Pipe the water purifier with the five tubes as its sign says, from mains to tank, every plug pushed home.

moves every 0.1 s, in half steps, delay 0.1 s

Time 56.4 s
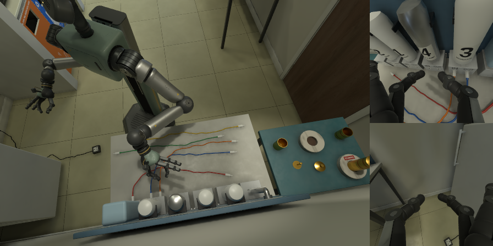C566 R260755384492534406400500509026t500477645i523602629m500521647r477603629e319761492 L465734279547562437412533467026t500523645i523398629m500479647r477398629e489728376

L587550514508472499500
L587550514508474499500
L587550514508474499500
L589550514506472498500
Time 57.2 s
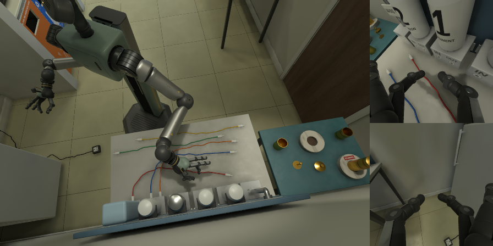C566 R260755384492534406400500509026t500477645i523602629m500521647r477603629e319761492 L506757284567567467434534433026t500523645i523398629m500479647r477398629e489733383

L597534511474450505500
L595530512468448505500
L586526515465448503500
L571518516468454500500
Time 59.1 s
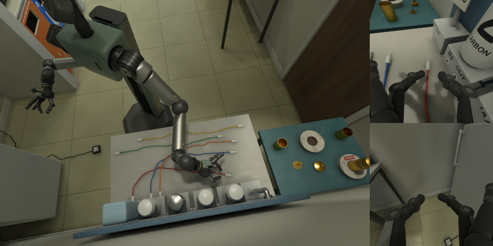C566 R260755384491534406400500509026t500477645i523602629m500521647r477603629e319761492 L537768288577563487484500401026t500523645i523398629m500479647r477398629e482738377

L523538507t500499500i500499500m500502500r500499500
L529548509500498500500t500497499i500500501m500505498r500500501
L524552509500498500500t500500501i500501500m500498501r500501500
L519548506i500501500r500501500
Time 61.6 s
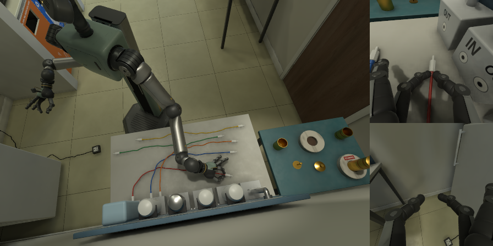C566 R260755385492534406400500509026t500477645i523602629m500521647r477603629e319761492 L544784289577562490486501401002t500511646i523412640m500492647r477397628e472745375

L499486504496502501500r500506505
L498470505497506499500i500503501r500506505
L481452506499516498500r500506505
L458438508501526497500t500482492i500502501m500525487r500506505
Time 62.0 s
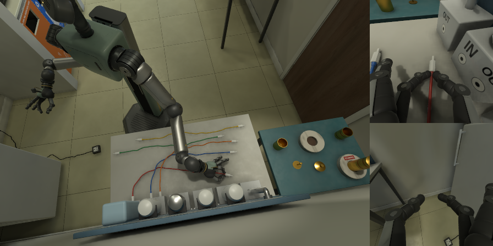C566 R260755384491534406400500509026t500477645i523602629m500521647r477603629e319761492 L544781290577563488484502401002t500511646i523417643m500492647r477402633e473745377

L432438511504536494500t500488495i500504502m500516492r500507505
L415450512506542494500t500486494m500519491r500507504e519508574
L406464509508546493500t500484492i500502501m500523488r500507504e508514573
L402474504508546493500t500482491i500501500m500525486r500507504e492520564
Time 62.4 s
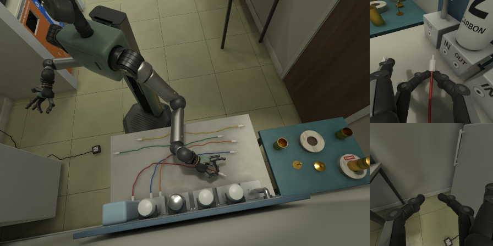C566 R260755384491534406400500509026t500477645i523602629m500521647r477603629e319761492 L530769291574561471460505409002t500512646i523421645m500492647r477410639e478746391

L399486503509546495500t500480490i500501500m500528484r500507504e477526556
L397494502509546495500t500478488m500531481r500507504e462532555
L396498500506546494500t500477488m500532480r500506503e450536551
L400498498506546494500e441538544
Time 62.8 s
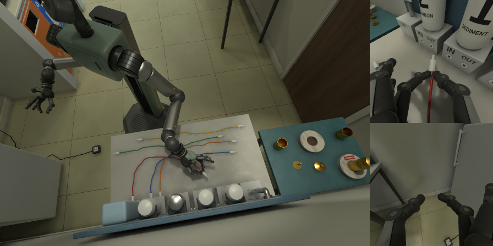C566 R260755384491534406400500509026t500477645i523602629m500521647r477603629e319761492 L509766291563560451431513429002t500511646i523422645m500492647r477418643e475751404

L405502495507544496500
L408504491507542496500
L414510483505538496500
L424514475504534494500e441524501
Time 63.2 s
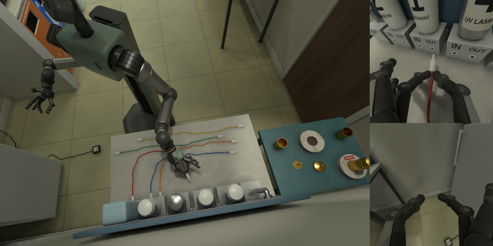C566 R260755384491534406400500509026t500477645i523602629m500521647r477603629e319761492 L487767290546561436412520456002t500511646i523422645m500492647r477422645e461759412

L435520470505530496500e452518491
L447520468503526497500t500482492i500501500m500525487r500502501e458514483
L466514467502518499500t500488495m500516492e469510477
L488506472502508499500e485504475
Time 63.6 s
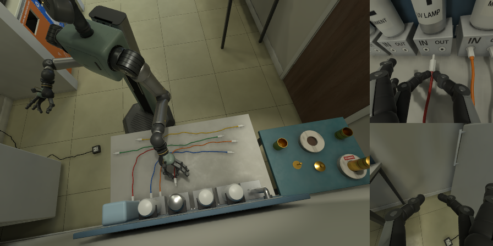C566 R260755384491534406400500509026t500477645i523602629m500521647r477603629e319761492 L472771284533562429406524478002t500511646i523423645m500492647r477422645e451763410

L499504484e494502483
Le496502495
hold
hold
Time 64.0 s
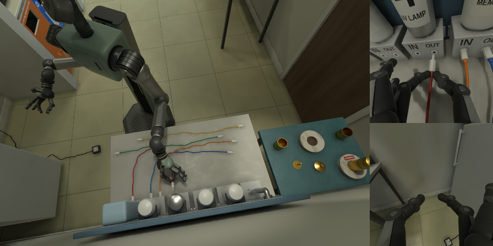C566 R260755384492534406400500509026t500477645i523602629m500521647r477603629e319761492 L470772279530563428405525482002t500512646i523423645m500492647r477423646e449764407

hold
hold
L503498501
hold
hold
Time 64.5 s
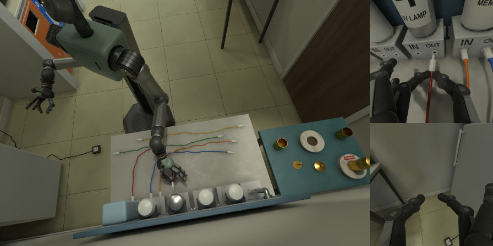C566 R260755384492534406400500509026t500477645i523602629m500521647r477603629e319761492 L470772279530563428405525482002t500512646i523423645m500492647r477423646e449764407

hold
L501506497503500501500
L503512490505498502500
L504514486505498502500
L505514484504498501500
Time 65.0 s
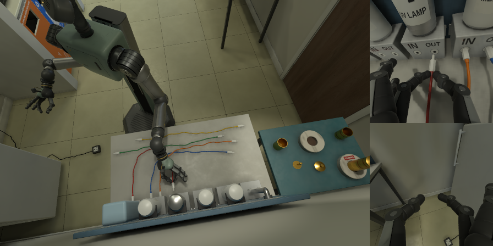C566 R260755385492534406400500509026t500477645i523602629m500521647r477603629e319761492 L470774278530564430405524482002t500512646i523423645m500492647r477423646e448764405

L505510484504498501500
L505502484
L502498482
L502498482e513494483
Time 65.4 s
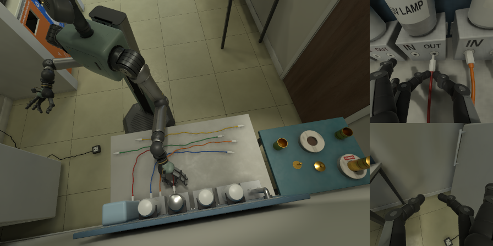C566 R260755384492534406400500509026t500477645i523602629m500521647r477603629e319761492 L471776274530567432405524481002t500512646i523423645m500492647r477423646e449763400

L502496476t500487494i500499500m500518491r500499500e512494479
L506500468t500489495i500498500m500516493r500498499e506494475
L507504459t500493497i500494498m500511496r500494497e500494470
L511506452i500491495r500490495e501494466
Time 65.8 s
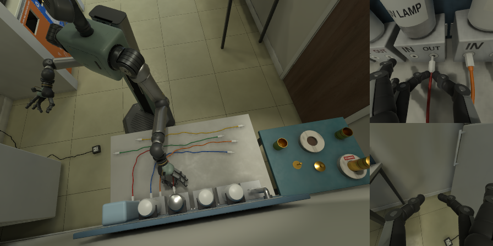C566 R260755386492534406400500509026t500477645i523602629m500521647r477603629e319761493 L471776273531568433405524481002t500510645i523422645m500491646r477422645e450763398

L513508445i500490494r500489494e502494461
L515508438t500494499i500490494r500491494e501494460
L504512488502500499500i500493495m500513498r500493495e501500502 B500500500
R504502486 Li500495497r500495497e499502511
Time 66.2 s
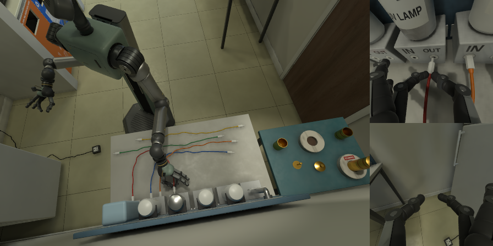C566 R260755387492533406400500509026t500477645i523602629m500521647r477603629e319761492 L471775271531567433405524481002t500508643i523411639m500489646r477411639e451762394

Lt500496499m500510497
L497488510498500501500t500495498i500499500m500511495
Lt500493497i500502501m500512494r500502501
L499496504t500492497m500513494
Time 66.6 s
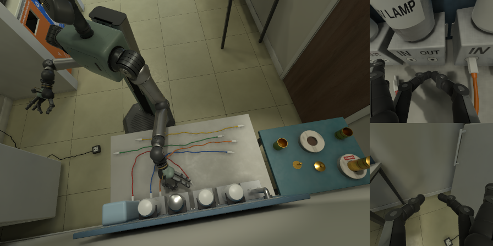C566 R260755384491534406400500509026t500477645i523602629m500521647r477603629e319761492 L471778270531569434405525481000t500508644i523406636m500495646r477406636e450762395

Lt500494498i500505503m500510496r500505503
Lt500499499i500506504m500503498r500507504
Li500504502r500504502
L499496504498500501500i500501500m500504498r500500501
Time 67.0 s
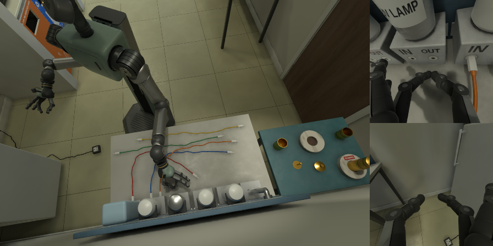C566 R260755384492534406400500509026t500477645i523602629m500521647r477603629e319761493 L471778271531569434405524481000t500508644i523411639m500494647r477411639e450762396

L499494504496500499500i500498499r500497499
L499494504496502499500i500497498r500498499
L499494504496502499500r500497498
Li500499499r500498498
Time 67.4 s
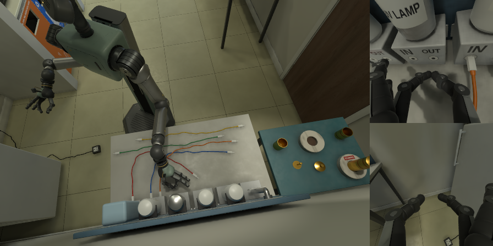C566 R260755385492534406400500509026t500477645i523602629m500521647r477603629e319761493 L471777271530567433405524481000t500508644i523411639m500494646r477410639e450763397

hold
Li500499500
Lr500501500
L501498504r500501500
L506496511498494501500t500502500i500498498m500500499r500497499
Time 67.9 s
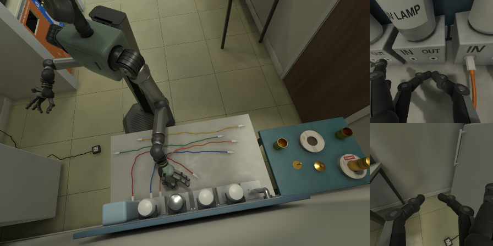C566 R260755385492534406400500509026t500477645i523602629m500521647r477603629e319761493 L471777271530567432405524481000t500508644i523409638m500494646r477410638e449763398

L511494520495486504500t500509500i500492494m500491500r500492495
L519492531494478506500t500514501i500489492m500485501r500490492e534490524
L526488544490470508500t500513501i500491493m500486501r500494495
L535486552489464510500i500495496
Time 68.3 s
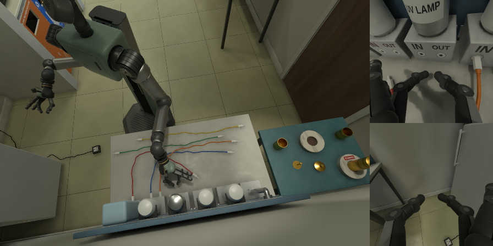C566 R260755385492534406400500509026t500477645i523602629m500521647r477603629e319761493 L475775276537565434407520468016t500517645i523400631m500484647r477403634e453762401

L536486555489462510500t500504500
L536484555489460510500i500498498r500497497
L536486555489460510500m500500499
L535488552491462510500r500498498e602430482
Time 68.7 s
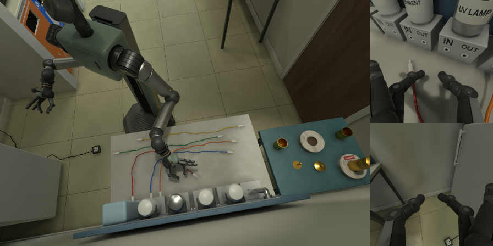C566 R260755385492534406400500509026t500477645i523602629m500521647r477603629e319761493 L483772288550563440419509442027t500523645i523398630m500479647r477400631e467756405

L532490550492464509500i500498498r500496496e608414469
L526490540494472508500r500496496e588416468
L517492526496480506500m500500501e563432474
L509496514e534458482
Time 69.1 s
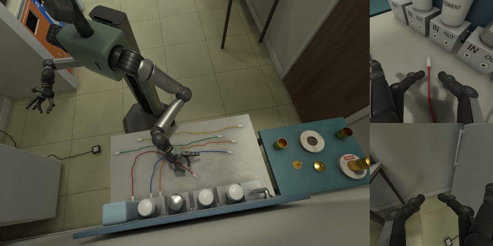C566 R260755385492534406400500509026t500477645i523602629m500521647r477603629e319761493 L490770297559563449435500424027t500523645i523399631m500479646r477400632e487741401

L504498505500496500500
L501498502
hold
hold
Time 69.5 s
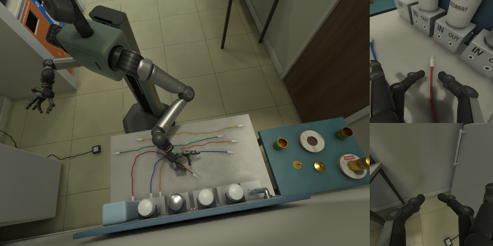C566 R260755385492534406400500509026t500477645i523602629m500521647r477603629e319761493 L491770298560563451437499422027t500523645i523399631m500479647r477400632e491736398

L507506496t500499500i500498498m500502500r500497497
L516518486500498500500t500498500m500504499
L524534479500496500500t500492497i500500499m500514495r500499499
L530542475499494498500t500498500i500498498m500501500r500497497e427564510
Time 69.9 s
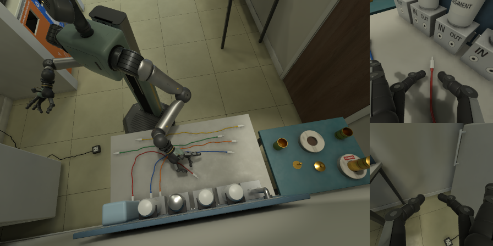C566 R260755385492534406400500509026t500477645i523602629m500521647r477603629e319761493 L493773296561563451438499422023t500522645i523400632m500482646r477401632e486742400

L525548481t500495499i500498498m500507498r500497498e439548508
L518546485t500501501i500496496m500494502r500496496e452536508
L509538495498500501500
L504528499t500501501m500498502
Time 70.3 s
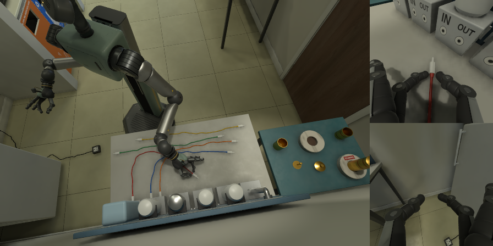C566 R260755384492534406400500509026t500477645i523602629m500521647r477603629e319761493 L498783291562563453440500420016t500518644i523402633m500485645r477398630e472753402

L501522504t500497501m500503501
L502518506
Lt500496501m500506500
Lt500495500m500506500
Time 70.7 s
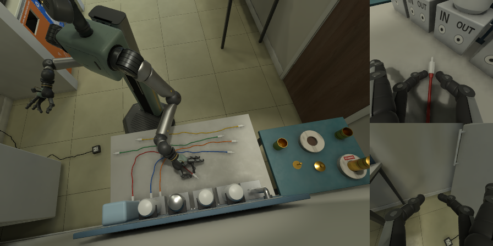C566 R260755385492534406400500509026t500477645i523602629m500521647r477603629e319761493 L498784290562562453439501421014t500518645i523402633m500486647r477395627e470754401

Lt500494500m500506500
Lt500496499m500501499
Lt500493497i500497497m500509495r500503503
Li500498498r500504504
